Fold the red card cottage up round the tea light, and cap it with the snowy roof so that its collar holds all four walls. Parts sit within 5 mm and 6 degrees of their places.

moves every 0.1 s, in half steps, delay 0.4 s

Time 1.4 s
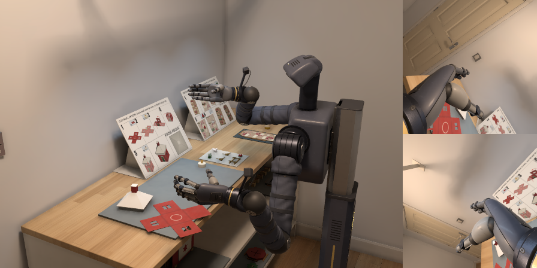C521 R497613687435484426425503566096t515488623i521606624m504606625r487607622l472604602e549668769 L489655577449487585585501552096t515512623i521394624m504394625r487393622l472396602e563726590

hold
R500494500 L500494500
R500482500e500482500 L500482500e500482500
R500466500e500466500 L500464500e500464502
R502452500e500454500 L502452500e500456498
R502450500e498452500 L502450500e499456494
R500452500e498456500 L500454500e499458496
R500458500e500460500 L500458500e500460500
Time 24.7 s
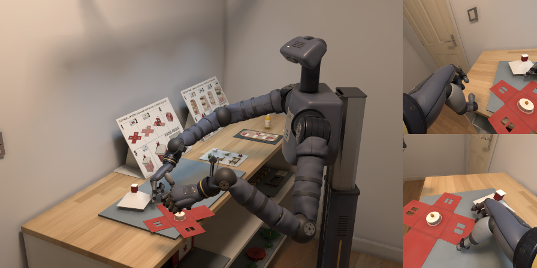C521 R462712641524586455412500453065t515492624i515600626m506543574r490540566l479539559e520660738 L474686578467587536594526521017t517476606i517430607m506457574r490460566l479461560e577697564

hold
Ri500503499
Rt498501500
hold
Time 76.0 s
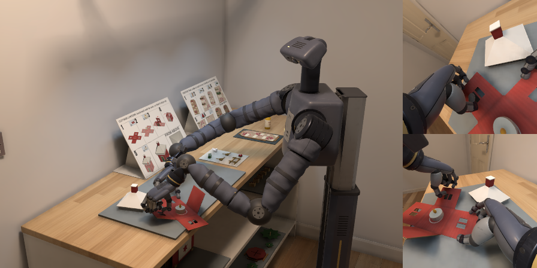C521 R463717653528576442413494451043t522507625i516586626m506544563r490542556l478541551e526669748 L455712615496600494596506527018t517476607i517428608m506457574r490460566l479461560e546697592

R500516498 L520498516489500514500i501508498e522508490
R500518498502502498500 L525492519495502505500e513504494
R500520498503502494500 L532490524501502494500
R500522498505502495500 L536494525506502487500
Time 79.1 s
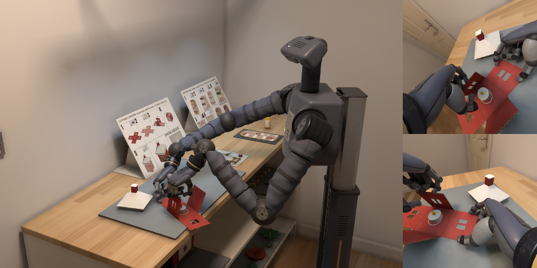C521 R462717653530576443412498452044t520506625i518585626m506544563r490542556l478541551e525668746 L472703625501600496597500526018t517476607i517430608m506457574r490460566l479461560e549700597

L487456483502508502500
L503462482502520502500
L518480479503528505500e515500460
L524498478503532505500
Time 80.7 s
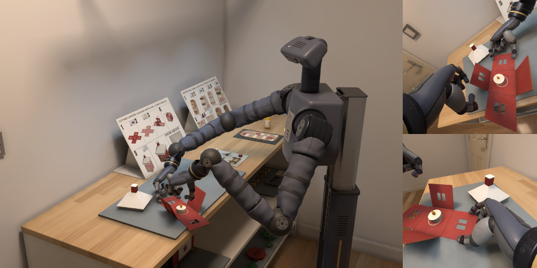C521 R462717653530576443412498452044t520506625i518585626m506544563r490542556l478541551e525668746 L477694608491599506592511461017t517476607i517430608m506457574r490460566l479461560e561698573

L522522482503534505500
L521532485505534505500
L516552491504530503500
L509568494502524502500
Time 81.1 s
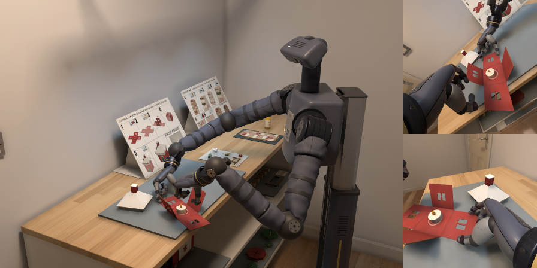C521 R462717653530576443412498452044t520506625i518585626m506544563r490542556l478541551e525668746 L484695605488599511578516439017t517476607i517430608m506457574r490460566l479461560e569697567

L506572499502518502500e523516516
L502566502502512502500
L498540502
L498514500500502500500
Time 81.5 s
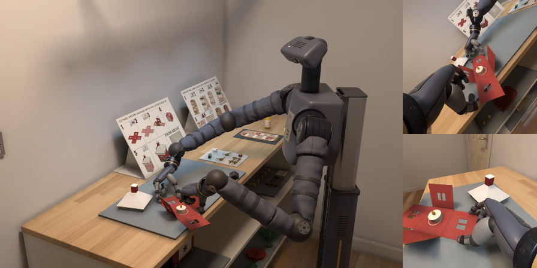C521 R462717653530576443412498452044t520506625i518585626m506544563r490542556l478541551e525668746 L489702602488598517559521422017t517476607i517430608m506457574r490460566l479461560e575697564

hold
hold
L502516502500498498500
L505530507501494496500
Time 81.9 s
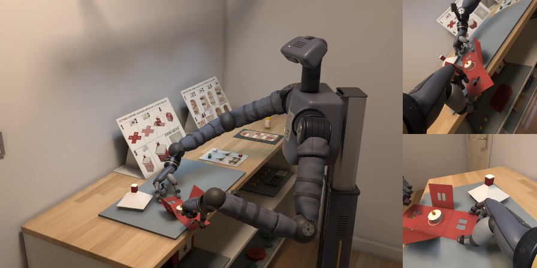C521 R462717653530576443412498452044t520506625i518585626m506544563r490542556l478541551e525668746 L491714602488597519551523417017t517476607i517430608m506457574r490460566l479461560e579700567

L503532507
L497526504
L493516505
L490506508
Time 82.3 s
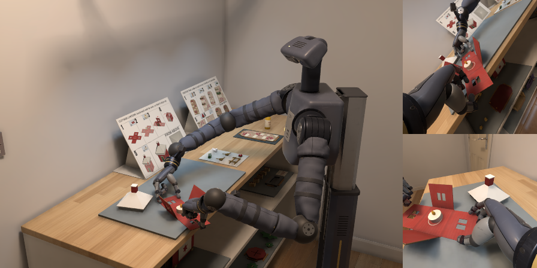C521 R462717653530576443412498452044t520506625i518585626m506544563r490542556l478541551e525668746 L491715602488597519551522417017t517476607i517430608m506457574r490460566l479461560e580700567

L488502510
L490502508
L491492506496500499500
L491482506494500497500
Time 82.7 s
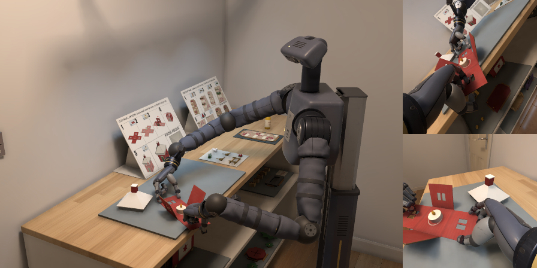C521 R462717653530576443412498452044t520506625i518585626m506544563r490542556l478541551e525668746 L492721604489598519553522418017t517476607i517430608m506457574r490460566l479461560e582702569

L490478508491500492500t500498499
L490478510489500492500
L487476514487500492500t500497498
L485476518486500489500t500496498
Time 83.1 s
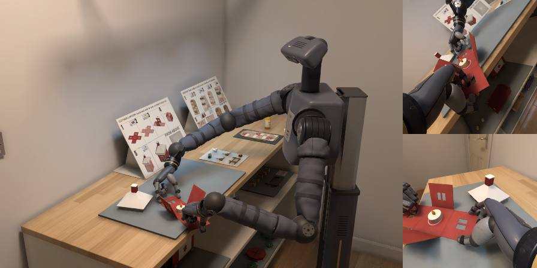C521 R462717653530576443412498452044t520506625i518585626m506544563r490542556l478541551e525668746 L490719606489598517553520418020t517478607i517430608m506457574r490460566l479461560e579701569

L482474523484500487500
L479476529482500487500t499495498
L476480534480500486500t499494498
L473482538480500486500
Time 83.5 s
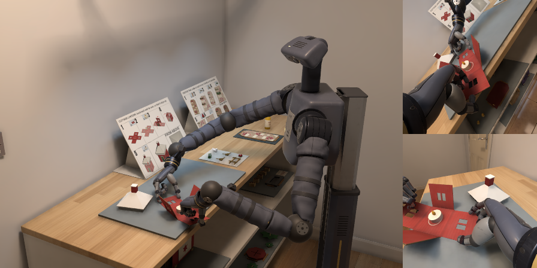C521 R462717653530576443412499452044t519506625i518585626m506544563r490542556l478541551e525668746 L490714607495600508554509416021t517479607i517430608m506457574r490460566l479461560e571698567

R502524498 L471486539491500494500t499493499
L471490539506500503500t499493499
L472496540515500507500t499494499
L471500537519500509500e499518530
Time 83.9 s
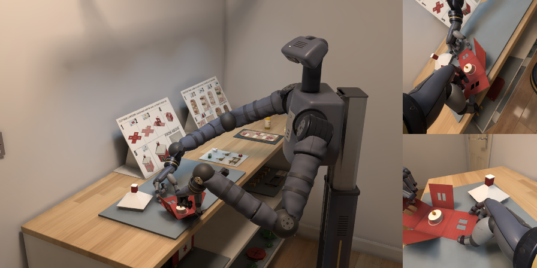C521 R462717653530577443412499452044t519506625i517585626m506544563r490542556l478541551e525668746 L487708610503600495554494416020t517479606i517430608m506457574r490460566l479461560e561694568

L471496535520500512500t500499501
R504522499 L476498532520500512500
L476504530518500511500t501501502
L477510528518500511500t501502502
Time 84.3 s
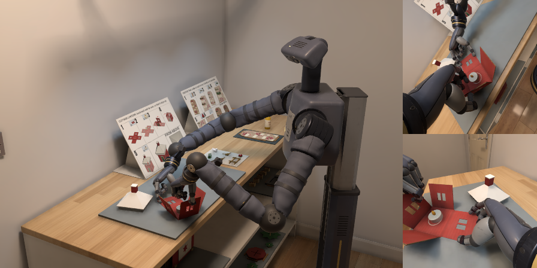C521 R462717653530576443412499452044t520506625i518585626m506544563r490542556l478541551e525668746 L481703620502600497554496416014t516473604i517430608m506457574r490460566l479461560e553694575

L479514525516500511500t501503502
L484516520513500508500
L485514516511500506500t500502500
L488514512507500505500
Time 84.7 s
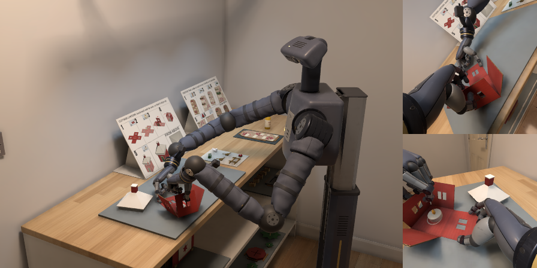C521 R462717653530576443412499452044t520506625i518585626m506544563r490542556l478541551e525668746 L476703628493599512554513417014t517473606i517430608m506457574r490460566l479461560e555698580

L490512508
L493508505
L495506503
hold
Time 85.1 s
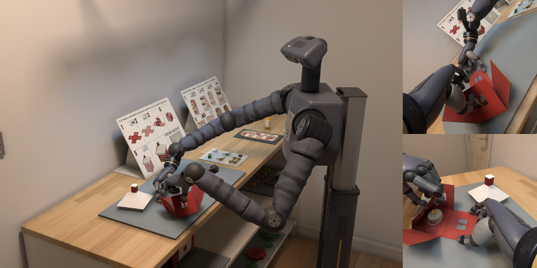C521 R462717653530576443412499452044t520506625i518585626m506544563r490542556l478541551e525668746 L473705633487597521552525418017t517476607i517430608m506457574r490460566l479461560e557700583

hold
Lt500501499
hold
hold
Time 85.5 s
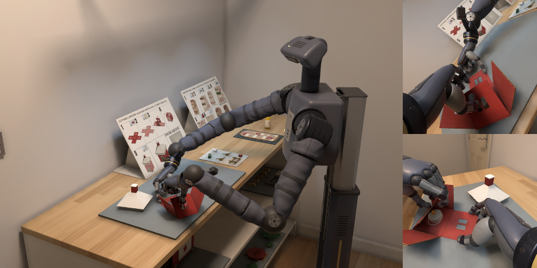C521 R462717653530576443412499452044t520506625i518585626m506544563r490542556l478541551e525668746 L472707634486597521552525419018t517476607i517430608m506457574r490460566l479461560e557700583

Lt500499500
R496502499500500500500
hold
hold
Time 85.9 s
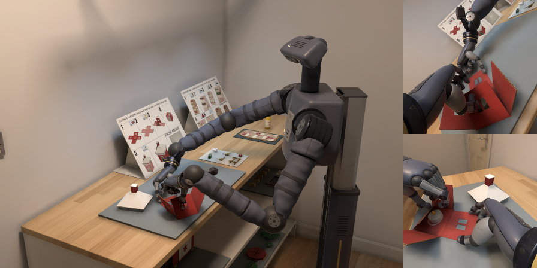C521 R462717653530576443412499452044t520506625i518585626m506544563r490542556l478541551e525668746 L472707634486597521552525419018t517477606i517430608m506457574r490460566l479461560e557701584

R502504500
R502504500
R500500500500500500500
hold
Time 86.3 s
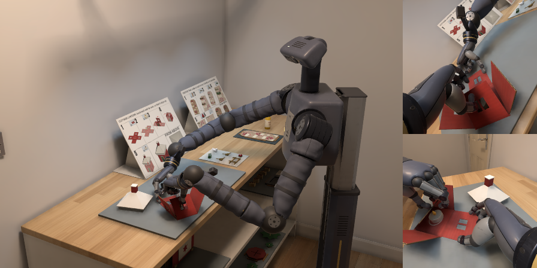C521 R462717652530576443412498452044t519506625i516585626m506544563r490542556l478541551e525668746 L472707634487597521552525419018t517476606i517430608m506457574r490460566l479461560e557701584

hold
L500500500
Ri501472495r500501500l500501500
Rt499521499i501482499m500500502r500500501l500500501 L503494494502500500500
Rt498501502i499501502m500500506r500499503l501499503 L509486485
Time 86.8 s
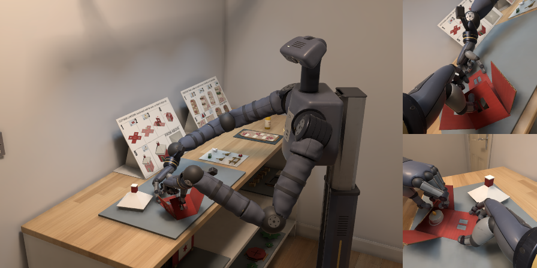C521 R462717652530576443412498452044t518506625i516585626m506544563r490542556l478541551e525668746 L472707634487597521552525419018t517476606i517430608m506457574r490460566l479461560e557701584

Rt498487500i500514500m500501508r500498508l501498505 L517480473
Rt497484499i499518498m500500506r500499505 L523478462
Rt497482497i500518496m500500505 L529486454
Rt497489497i500507498m500499504r500500502l500500502 L531494451
Ri500501500 L531502455
